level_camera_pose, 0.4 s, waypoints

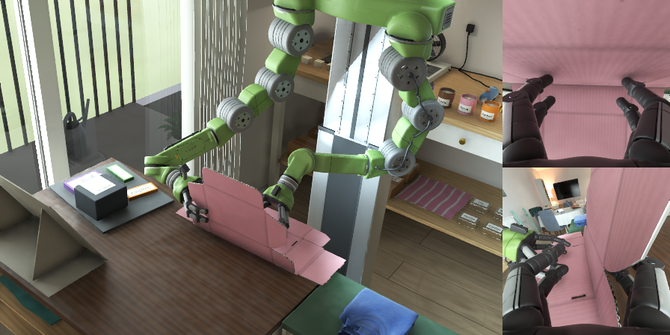R -60 994 1430, 75 14 -65, -66 15 -73, 61, tips 18 -38 146, 18 40 146, -18 39 147, -18 -37 146. L 77 1059 1421, -51 60 -62, 78 2 -62, 100, tips 17 59 147, 18 -56 147, -18 -58 147, -18 58 147. Base. Camera 1968, 3 51 86, 100 -5 0
R485749607575514435434515427061t500500500i500500500m500500500r500500500 L519765605449560438578502438100t500500500i500500500m500500500r500500500 B500500500

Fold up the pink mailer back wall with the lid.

R491750615577520440438501421076t500489500i500508500m500511500r500489500 L519767605451560437579500438102t503497501i500496500
